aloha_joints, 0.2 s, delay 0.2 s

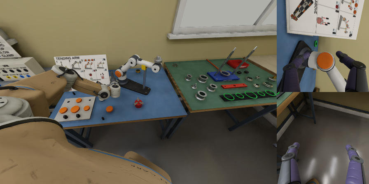R joints 80 71 -97 105 -59 -47 -114, 443 -540 121, 49 -43 -76, -64 -77 2, 126, tips 0 -74 146, 0 74 147. L joints 67 48 -117 85 30 -79 -71, 542 512 124, 70 66 -27, 13 25 96, 73, tips 0 45 146, 0 -44 146. Torso joints 493. Base. Head 28 47. Camera 92 37 610, 60 32 -73, 47 -88 0
[1.167, 0.845, -2.042, 1.486, 0.516, -1.378, -1.231, 0.58, 0.000, 0.045, 0.146, 0.000, -0.044, 0.146, 1.391, 1.234, -1.685, 1.838, -1.033, -0.823, -1.990, 1.00, 0.000, -0.074, 0.146, 0.000, 0.074, 0.147, 0.493, 0.000, 0.000, 0.000, 0.489, 0.819]

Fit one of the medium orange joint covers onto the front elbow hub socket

[1.277, 1.113, -2.214, 1.844, 0.524, -1.340, -1.357, 0.58, 0.000, 0.045, 0.146, 0.000, -0.045, 0.146, 1.391, 1.233, -1.685, 1.837, -1.034, -0.823, -1.990, 1.00, 0.000, -0.074, 0.146, 0.000, 0.074, 0.147, 0.493, 0.000, 0.000, 0.000, 0.487, 0.820]
